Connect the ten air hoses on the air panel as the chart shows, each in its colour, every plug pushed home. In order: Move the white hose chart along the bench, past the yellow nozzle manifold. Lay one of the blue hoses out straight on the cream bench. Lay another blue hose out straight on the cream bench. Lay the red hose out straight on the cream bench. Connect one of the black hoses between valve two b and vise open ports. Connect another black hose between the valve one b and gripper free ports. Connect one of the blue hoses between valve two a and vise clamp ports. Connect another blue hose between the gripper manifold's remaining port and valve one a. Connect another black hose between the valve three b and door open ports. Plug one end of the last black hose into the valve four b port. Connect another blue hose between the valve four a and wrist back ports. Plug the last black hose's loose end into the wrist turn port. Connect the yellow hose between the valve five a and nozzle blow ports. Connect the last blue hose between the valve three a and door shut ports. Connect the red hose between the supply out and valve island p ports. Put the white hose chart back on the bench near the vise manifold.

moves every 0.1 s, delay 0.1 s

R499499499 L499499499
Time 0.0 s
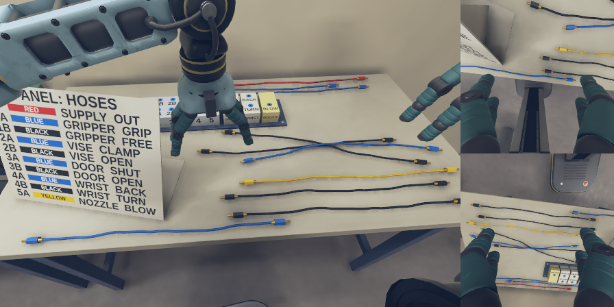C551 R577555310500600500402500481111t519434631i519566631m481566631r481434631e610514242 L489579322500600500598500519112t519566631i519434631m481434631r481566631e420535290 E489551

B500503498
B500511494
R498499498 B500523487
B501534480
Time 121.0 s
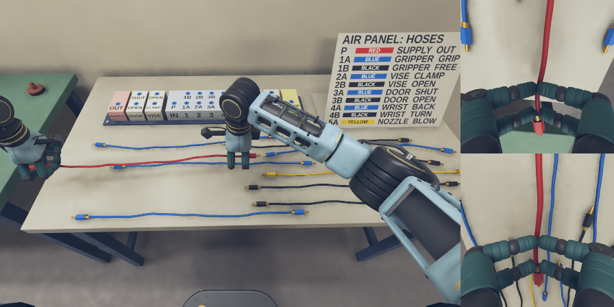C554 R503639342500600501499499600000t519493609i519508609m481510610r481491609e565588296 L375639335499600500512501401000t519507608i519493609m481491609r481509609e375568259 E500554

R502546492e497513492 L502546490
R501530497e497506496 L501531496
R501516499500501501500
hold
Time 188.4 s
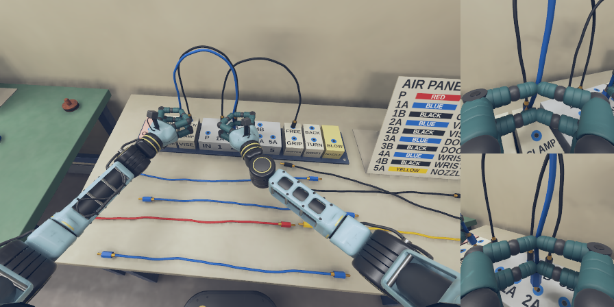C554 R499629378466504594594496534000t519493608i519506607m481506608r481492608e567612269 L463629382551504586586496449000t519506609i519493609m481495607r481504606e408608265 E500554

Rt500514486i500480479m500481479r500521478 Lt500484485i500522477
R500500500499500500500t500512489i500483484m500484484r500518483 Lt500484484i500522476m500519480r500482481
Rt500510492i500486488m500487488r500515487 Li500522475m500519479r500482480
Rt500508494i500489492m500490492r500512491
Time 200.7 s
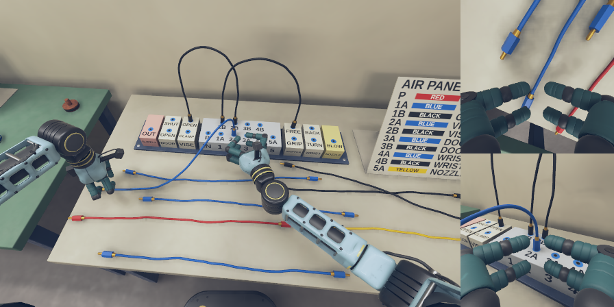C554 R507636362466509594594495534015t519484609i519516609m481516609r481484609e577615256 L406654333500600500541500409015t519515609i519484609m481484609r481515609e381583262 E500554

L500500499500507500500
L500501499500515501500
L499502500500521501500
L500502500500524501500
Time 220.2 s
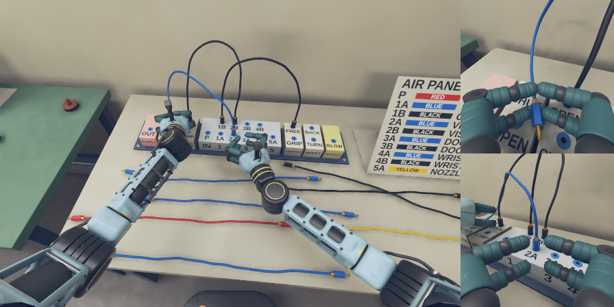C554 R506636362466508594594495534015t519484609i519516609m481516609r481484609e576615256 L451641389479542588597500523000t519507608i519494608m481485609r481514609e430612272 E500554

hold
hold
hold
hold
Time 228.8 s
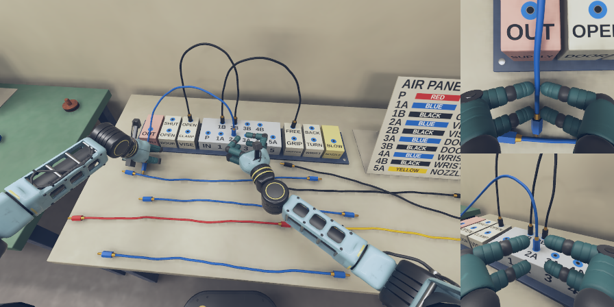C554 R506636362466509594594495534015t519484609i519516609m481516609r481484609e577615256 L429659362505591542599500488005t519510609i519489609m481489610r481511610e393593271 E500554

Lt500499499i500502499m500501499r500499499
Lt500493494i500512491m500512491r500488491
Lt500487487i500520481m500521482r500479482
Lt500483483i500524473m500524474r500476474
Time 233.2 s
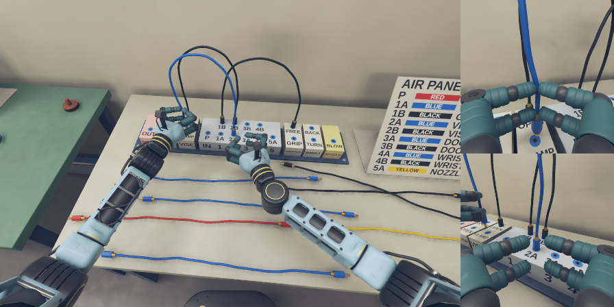C554 R506636362466508594594495534015t519484609i519516609m481516609r481484609e577615256 L463628384535505593594496465000t519508608i519492608m481492609r481509609e419615260 E500554

L501510499
L501509498
L500506498
hold
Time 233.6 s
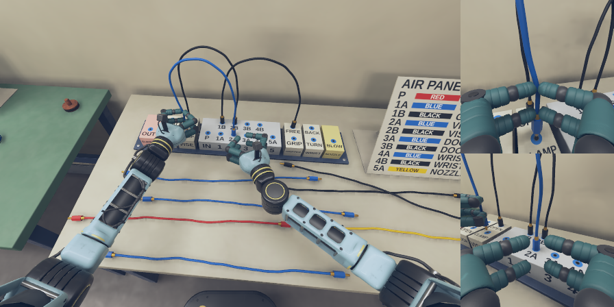C554 R506636362466509594594495534015t519484609i519516609m481516609r481484609e576615256 L463631384535504594594499465000t519508608i519492608m481492609r481509609e422616260 E500554

hold
hold
L500500500
L500501500
L501503500
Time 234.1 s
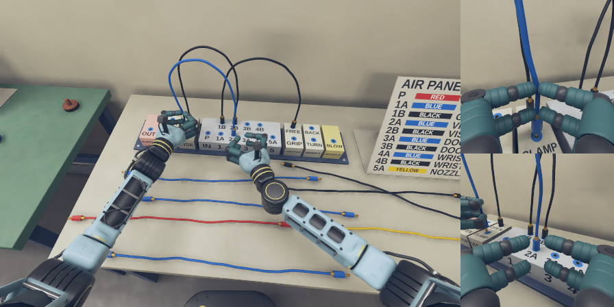C554 R506636362466509594594495534015t519484609i519516609m481516609r481484609e576615256 L463632384535504594594499465000t519508608i519492608m481492609r481509609e422616260 E500554

L501505499
L501507499
L500508499
hold
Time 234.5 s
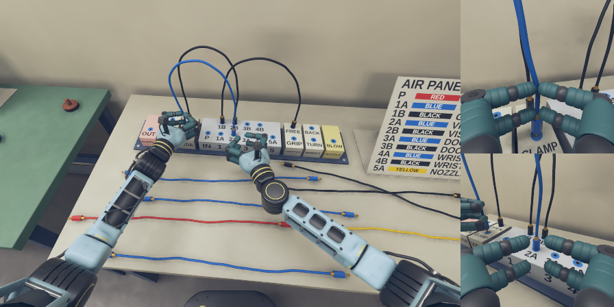C554 R506636362466509594594495534015t519484609i519516609m481516609r481484609e576615256 L463634384535504594594499465000t519508608i519492608m481492609r481509609e423616260 E500554

hold
L500503499500500500500
hold
hold
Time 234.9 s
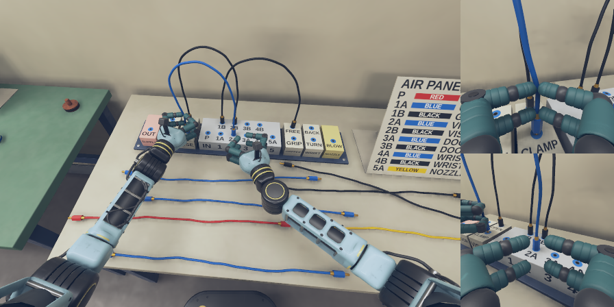C554 R506636363466508594594495534015t519484609i519516609m481516609r481484609e576615257 L463634384535504594594499465000t519508608i519492608m481492609r481509609e424616261 E500554

hold
L500509499
L499514498
L499517498
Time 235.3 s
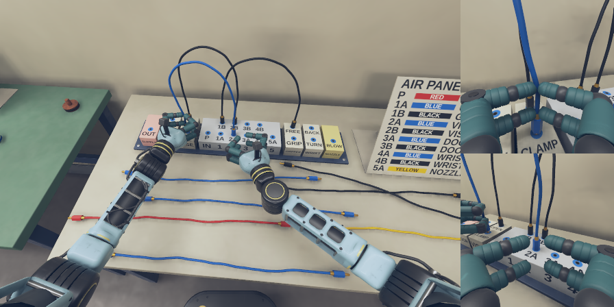C554 R506636363466508594594495534015t519484609i519516609m481516609r481484609e576615257 L463635384535504594594499465000t519508608i519492608m481492609r481509609e424616261 E500554

L499516497e511503498
L499516499e511503499
L500513500e510502500
L500513501e507501501
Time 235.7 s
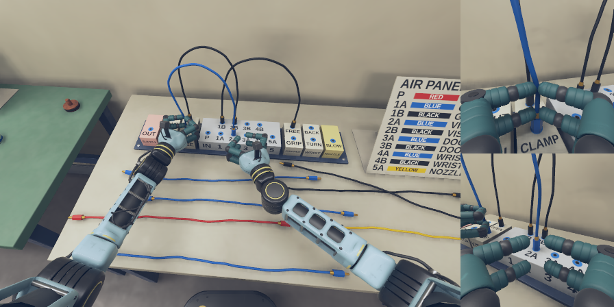C554 R506636363466508594594495534015t519484609i519516609m481516609r481484609e576615258 L463637385535503594594499465000t519508608i519492608m481492609r481509609e426617262 E500554

L500511501
L500505500
L499499499
L499498498
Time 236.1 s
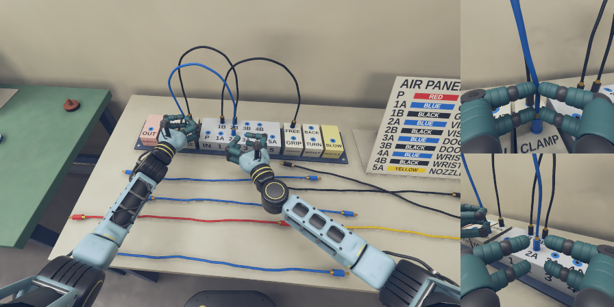C554 R506636363466508594594495534015t519484609i519516609m481516609r481484609e576615258 L463637385535504594594499465000t519508608i519492608m481492609r481509609e426617262 E500554

hold
L500499498
hold
hold
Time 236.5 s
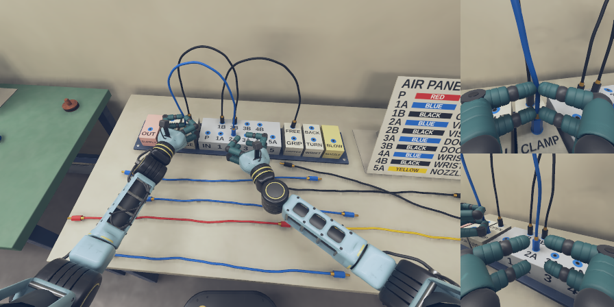C554 R506636362466509594594495534015t519484609i519516609m481516609r481484609e576615256 L463637384535504594594499465000t519508608i519492608m481492609r481509609e425617260 E500554

hold
L500499498t500486487i500521479m500521479r500479478
L499499497t500493493i500512489m500511489r500488488
Lt500503499i500498498m500498498r500501498
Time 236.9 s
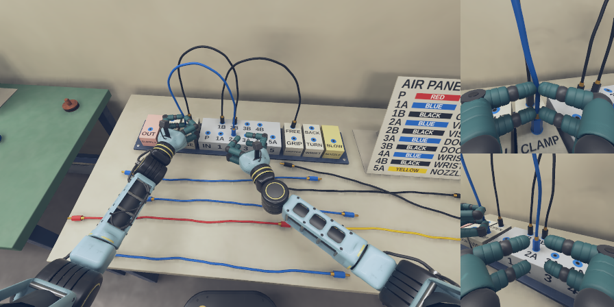C554 R506636362466509594594495534015t519484609i519516609m481516609r481484609e576615256 L463637384535504594594499465001t519508608i519492609m481492609r481509609e425617260 E500554

L498499494t500507501i500493501m500493501r500506500
L493498480t500507502i500492501m500493501r500507500
L487497464t500506502m500494501r500506500
L483497452t500502500i500498500m500497500r500502500
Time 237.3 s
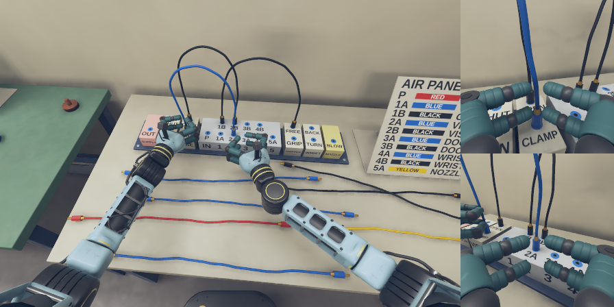C554 R506636362466508594594495534015t519484609i519516609m481516609r481484609e576615256 L462636380535504594594499465014t519515609i519485609m481486609r481515609e424617258 E500554

L483496450m500499500
L487496463
Lt500499500m500501500
hold
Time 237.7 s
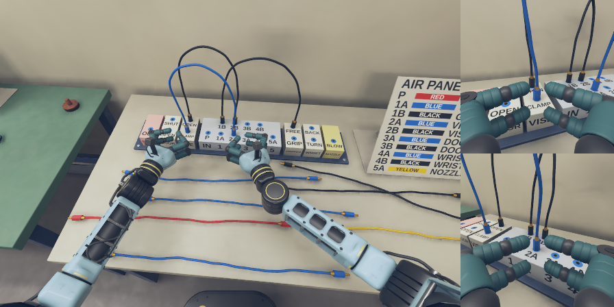C554 R506636362466508594594495534015t519484609i519516609m481516609r481484609e577615257 L457635367535504594594499465016t519516609i519484609m481484609r481516609e418618244 E500554

hold
hold
hold
R503498493500495499500t500501499i500498499m500498499r500502499 L499497493499496504500t500501500m500499500
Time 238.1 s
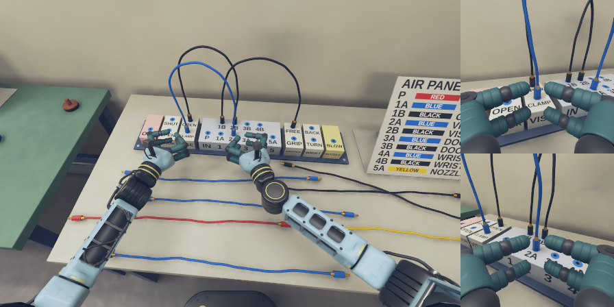C554 R506636362466509594594495534015t519484609i519516609m481516609r481484609e576615256 L456635366535504594594499465015t519515609i519484609m481485609r481516609e417618242 E500554

R506496489500489498500t500503498i500495497m500496497r500505497 L497496488497492507500
R509496488500483496500t500501499i500498499m500498499r500502499 L496496487494489512500
R509497491500480496500t500502499i500496498m500497498r500503498 L497496489493487515500
R510498495499479496500t500499502i500502502m500501502r500499502 L497497493491486518500
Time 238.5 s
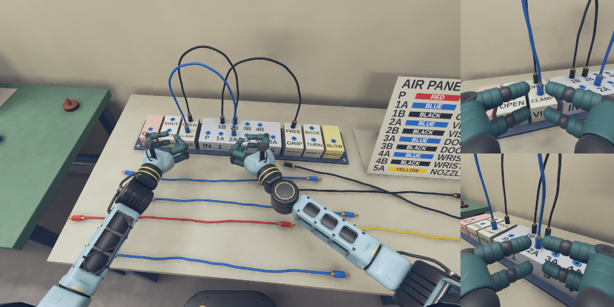C554 R508635360456510589589493545010t519486608i519513608m481514607r481487608e582613256 L455635363527510596596506473016t519516609i519484609m481484609r481516609e418619238 E500554

R510499497498479496500 L496499495491486519500
R513500496497480495500t500499501 L495500495489488519500e506501502
R515502495496481495500 L494501494489490519500e500500506
R517502494496483495500 L493500494488492520500
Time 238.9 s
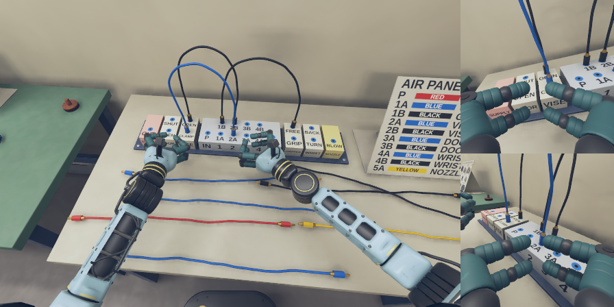C554 R511635358437514577576490564012t519486609i519514609m481514609r481486609e587611254 L453635361509524597596524485016t519516609i519484609m481484609r481516609e422620236 E500554

R517501494495484495500 L492500494487494521500
R519501493495485494500 L490501494486496521500
R521501493494487493500 L490502493486498520500
R523502493493488493500 L488503492485501520500
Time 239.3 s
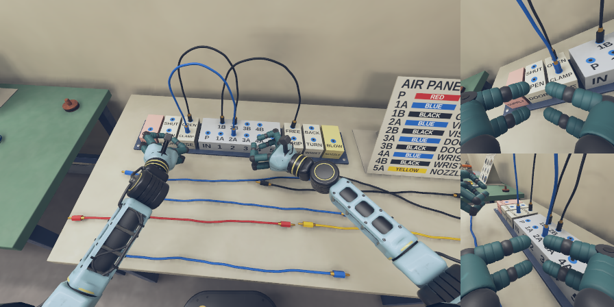C554 R516636356426522563563490577012t519486609i519514609m481514609r481486609e590610254 L450636360496538592589544486016t519516609i519484609m481484609r481516609e420619239 E500554

R523503492493490492500 L487503492484503519500
R524503492492491491500 L486503492484506518500
R524503491492492490500 L486503492484508517500
R524503491492493489500 L486504492484510516500
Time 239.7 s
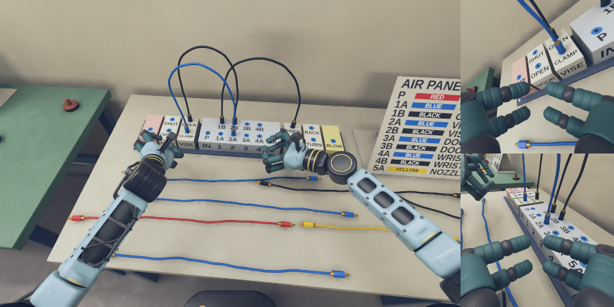C554 R524638353422534552553492584012t519486609i519514609m481514609r481486609e597604256 L446637357489551585577559474016t519516609i519484609m481484609r481516609e415617244 E500554

R523504491492494488500 L486504492483511515500
R522504491492495486500 L486505492483513513500e473485516
R522505491492496485500 L485505492483514511500
R522505491492496484500 L484506492484516510500
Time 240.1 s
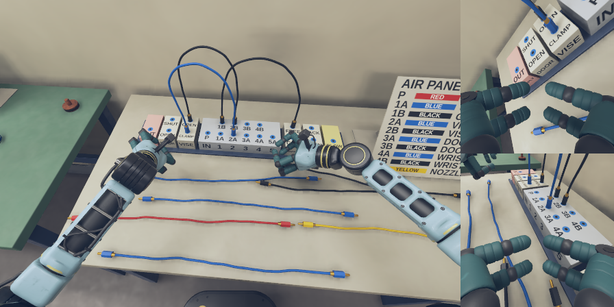C554 R531639350424549544546493588012t519486609i519514609m481514609r481486609e603598258 L442639355490564576562564454016t519516609i519484609m481484609r481516609e407614248 E500554

R521505491492497483500 L484506492484517508500
R520505491493497482500 L484506492484518507500
R520506491493498481500 L484506492484519505500
R519507491494497481500 L483507492484519504500
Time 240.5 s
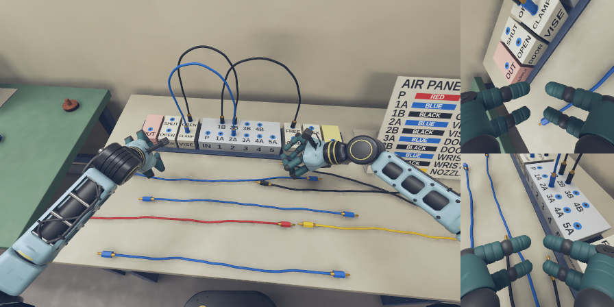C554 R538642347434566536542492590012t519486609i519514609m481514609r481486609e608591260 L437642352496576565545559433016t519516609i519484609m481484609r481516609e399608252 E500554

R518507492494497480500 L483507492484520502500
R517508492494497479500 L484508492484520501500
R516508492494497479500 L484508492484519501500
R516508492494496479500 L485508492484519501500
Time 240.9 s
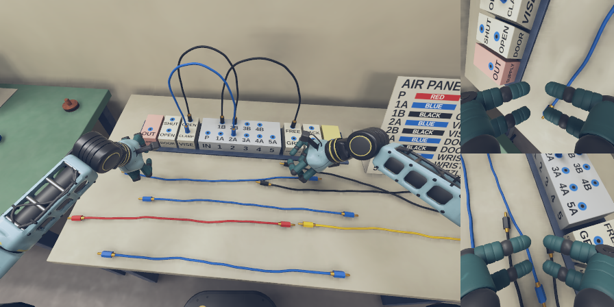C554 R545645345449581530537490592012t519486609i519514609m481514609r481486609e609588262 L432644349507586550526547416016t519516609i519484609m481484609r481516609e392601254 E500554

R514507492493495479500 L487508493483518501500
R513506493493494478500 L489507494483518502500
R511506494492493478500 L490507495482517503500
R510507495492492479500 L491506496482517505500
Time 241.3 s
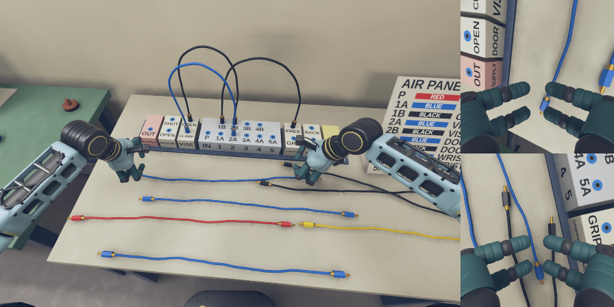C554 R550648342468592521529489595012t519486609i519514609m481514609r481486609e608586266 L428647347513594531507531405016t519516609i519484609m481484609r481516609e390597259 E500554

R508506496491491479500 L492506497482516506500
R506506497490490480500 L495505497483516509500
R504507498489490481500e478499528 L496506498484514511500
R502513498491491485500 L498512498488511511500
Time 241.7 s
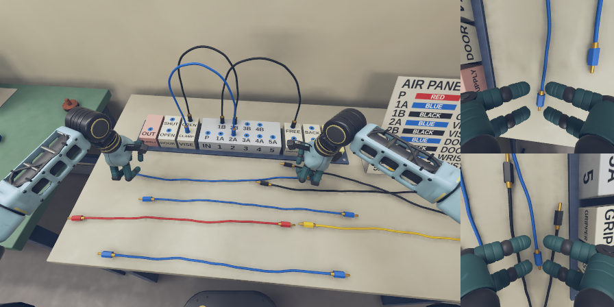C554 R553650341488599509517493598012t519486609i519514609m481514609r481486609e604587273 L425650346510599510487511401016t519516609i519484609m481484609r481516609e392596267 E500554

R501518499493493489500 L499519499492508509500
R500516499 L500517499496505506500
R500510498498498497500 L501510499
hold
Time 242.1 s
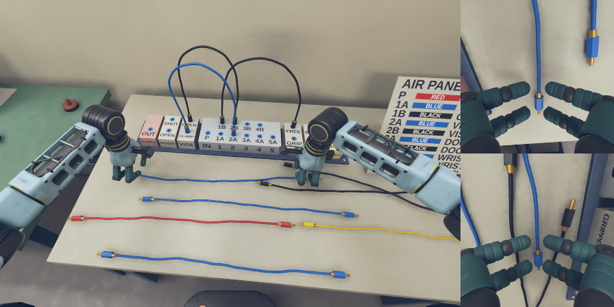C554 R554655340500600500510500600012t519486609i519514609m481514609r481486609e598587278 L425655345501600500478500403016t519516609i519484609m481484609r481516609e397596273 E500554

hold
R500500499 L500499499500500500500
hold
R501504500t500499500i500501500m500501500r500498500 L501504498500499500500
R502512500500498500500 L503512497500498500500
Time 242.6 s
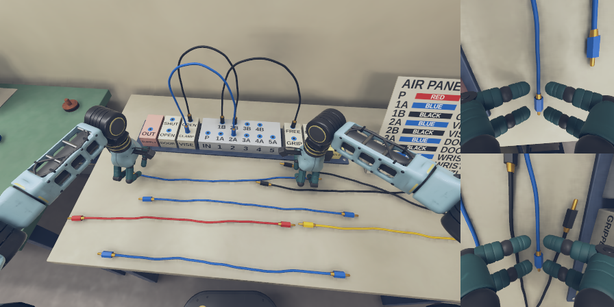C554 R554656340500600500509500600012t519486609i519514609m481514609r481486609e597588279 L425656345500600500477500403016t519516609i519484609m481484609r481516609e398596274 E500554

R502519500 L504520496
R502522499 L503523497500498500500
R501521499 L502521498
R501517499 L501516499
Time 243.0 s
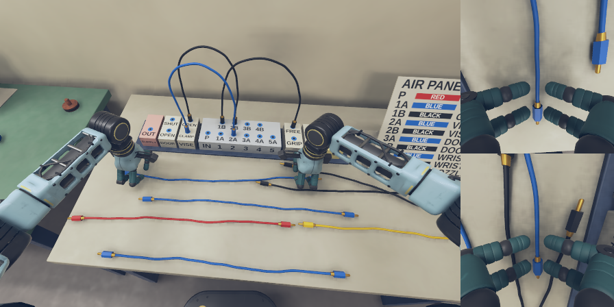C554 R554661341500600499508500600014t519485609i519515610m481515609r481484609e596589279 L426661345500600500479500402016t519516609i519484609m481484609r481516609e399597273 E500554

R500511499 L500511499
R500506499
hold
hold
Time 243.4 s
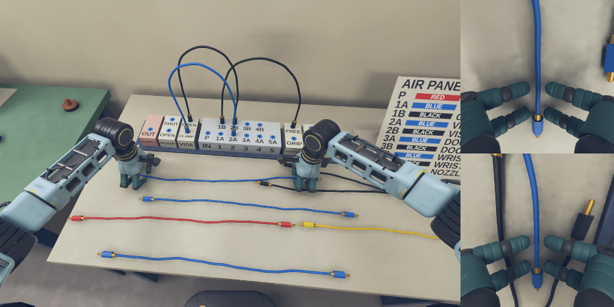C554 R554665341500600500508500600014t519485609i519515609m481515609r481484609e595591279 L426665345500600500480500402016t519516609i519484609m481484609r481516609e400599273 E500554

Li500499500
Lr500501501
Rt500505500i500495500m500495500r500505500 Lt500495501i500504501m500505501r500496501
hold
Rt500505500 Lt500495500i500505500m500505500r500495500
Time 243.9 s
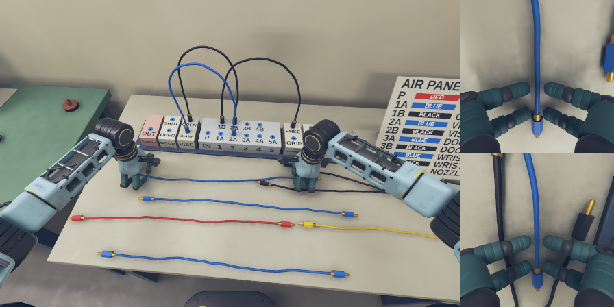C554 R554665341500600500507500600009t519487609i519513609m481513609r481487609e595591279 L426665345500600500480500402012t519513609i519486609m481486609r481514609e400599274 E500554

Rt500504501i500496501m500496501r500504501 Lt500495500i500505500m500505500r500495500
Rt500504501i500496501m500500501r500500501 Lt500495500i500505500m500505500r500495500
Rt500505500i500495500 Lt500495500i500505500m500499500r500501500
Rt500503500i500497500m500501500r500499500 Lt500495500i500505500m500499500
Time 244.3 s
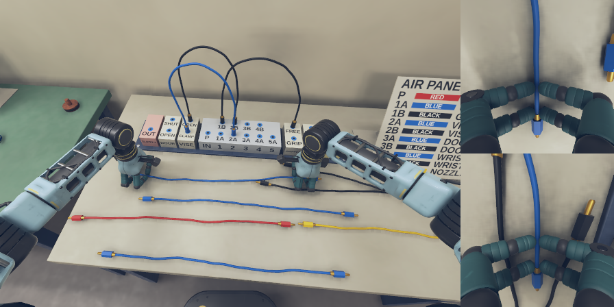C554 R554665341500600500507500600001t519492610i519510610m481511609r481489609e595591279 L426665345500600500480500402002t519508610i519490609m481490609r481510609e400599274 E500554

Rt500506494i500490492m500489492r500511492 L500502499t500496497i500506496m500506496r500494496
Rt500512489i500481483m500480483r500520483 Lt500491491i500515487m500516487r500484487
Rt500516483i500477474m500477475r500523475 Lt500485485i500522477m500523478r500477479
Rt500515485i500478476r500522476 Lt500484484i500523475m500523476r500477476
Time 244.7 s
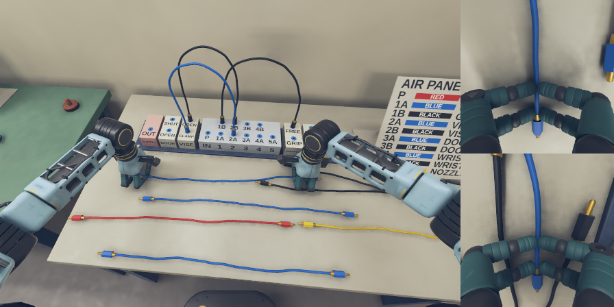C554 R554665341500600500507500600000t519493608i519508608m481509608r481491608e595591279 L426665345500600500480500402000t519507609i519491609m481491608r481509608e400599274 E500554

Rm500478477r500522477 Li500522476
R500500499i500479477 Lt500485485i500521477
Lr500478477
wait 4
R500499499 L500500499
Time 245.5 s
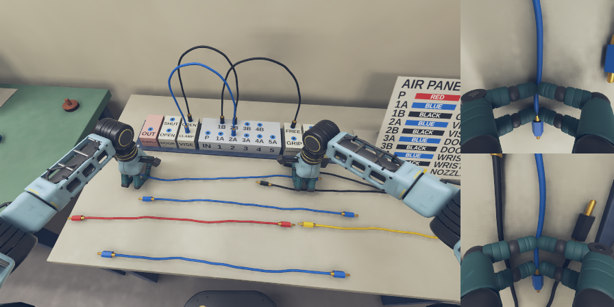C554 R554665341500600500507500600000t519493608i519507608m481509608r481491608e595591279 L426665345500600500480500402000t519506608i519493608m481491608r481509608e400599273 E500554

R500495499 L500496499
R500490499t500514487i500480479m500479478r500521479 L500491499
R499484500t500512490i500483484m500482483r500518484 L500484499t500486486i500520479m500521478r500479478
R498482499t500509492i500486488m500485487r500515488 L501481498t500488489i500517484m500518483r500482483
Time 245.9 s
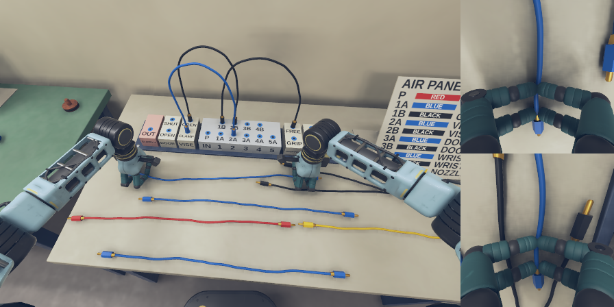C554 R554664341500600500507500600000t519493608i519507608m481509608r481491608e595591279 L426664345500600500480500402000t519506608i519493608m481492608r481508608e400598273 E500554

R499486499t500507495i500489492m500488491r500511492 L502485498t500490492i500514488m500515487r500485488
Lt500493494i500511491m500512491r500488491
Lr500488491
R500498500r500512491 L500498500i500511491
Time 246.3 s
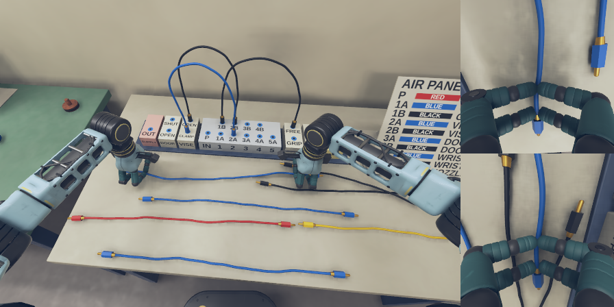C554 R554660341500600500508500600000t519493608i519507608m481509609r481491608e596589279 L426660344500600500480500402000t519507608i519492608m481491609r481509609e399598273 E500554

hold
hold
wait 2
R499500499 L500500499
hold
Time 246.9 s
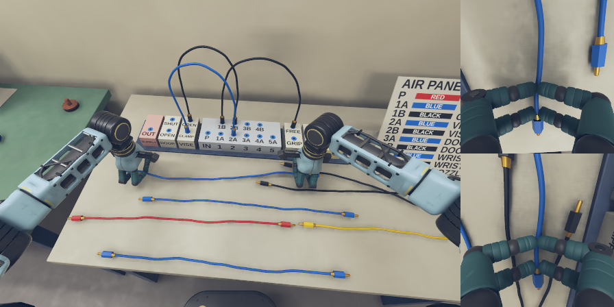C554 R554659341500600500507500600000t519493608i519508608m481509609r481491608e596589279 L426659345500600500480500402000t519507608i519492608m481491609r481509609e399597273 E500554

hold
hold
R500487498502501503500 L501486499501499498500
R499475498504503506500 L501475499502497496500
R500473499506506511500 L502473499505494493500
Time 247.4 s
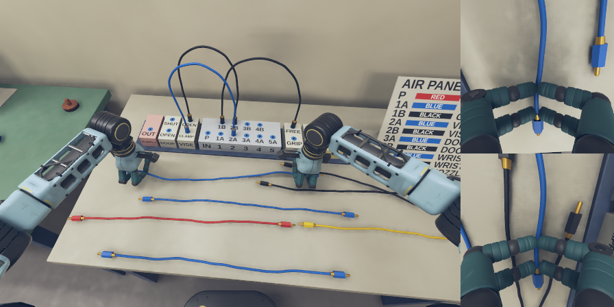C554 R553659341500600500508500600000t519493608i519508608m481509609r481491609e597589279 L426659344500600500480500402000t519507608i519492608m481491609r481509609e399597273 E500554

R501480499507509516500t500508494i500488490m500486489r500513490 L504480499507492490500t500492493i500512490m500514489r500487489
R503487500506510520500t500510492i500485487m500484486r500515487 L506487499509490489500t500490492i500514488m500516487r500484487
R504490501505510522500t500511490i500483484m500482483r500517484 L508490501511489490500t500492493i500512490m500514489r500487489
R505489502503509524500t500513489i500482482m500480481r500519482 L511491501513487491500
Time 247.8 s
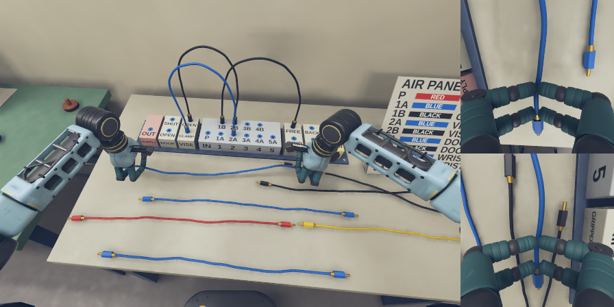C554 R553652341485599508516494599000t519493608i519507608m481509609r481491608e603587273 L428652345509599507488508401000t519507608i519493608m481491609r481509609e395597269 E500554

R505489502502508525500t500514487i500480479m500479478r500521479 L515490502514486492500t500492494i500511491m500512490r500488490
R505487503501506525500t500515485i500479476m500478475r500522476 L519488503515485493500i500512490m500514489r500487489
R504486504501505525500e509497488 L523487504516484494500
R504485505501504525500 L527486505517483495500i500511491m500512490r500488490e503508488
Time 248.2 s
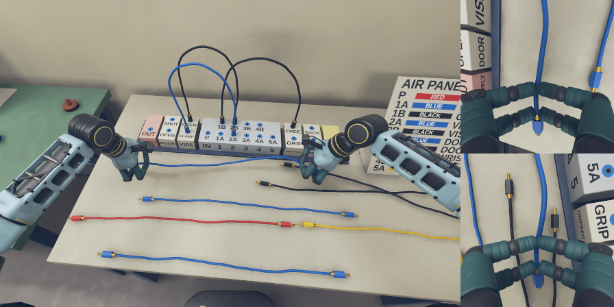C554 R554648342461591513526497596000t519493608i519507608m481509609r481491608e608586266 L432648346516596524505523403000t519507608i519492608m481491609r481509609e393598263 E500554

R504483506502503525500t500515486i500479477 L531485506517482495500t500491493i500513489m500515488r500485488
R504483506503502524500 L533484507517482494500t500492494i500511491m500512490r500488490
R504483507504502523500 L534484507517482493500i500512490m500514489r500487489
R504483507505503522500 L534484507516482492500t500490492i500514488m500516487r500484487
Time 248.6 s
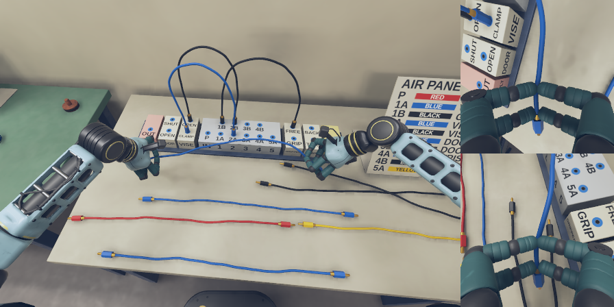C554 R554643344438577516530504595000t519494608i519507608m481509609r481491608e610586263 L441644349515589544525539411000t519507608i519492608m481491609r481509609e394602259 E500554

R503484506507503521500 L533485507516482490500t500491493i500512490m500514489r500487489
R503485506508504519500t500514487i500480478m500479477r500521478 L531485507516483489500t500490492i500514488m500516487r500484487
R502487505509505518500i500479478 L529486507516484487500t500489490i500516485m500518484r500482484
R502488505510506516500t500514486i500479476m500478475r500522476 L527486507516486485500t500487488i500518482m500519481r500481481
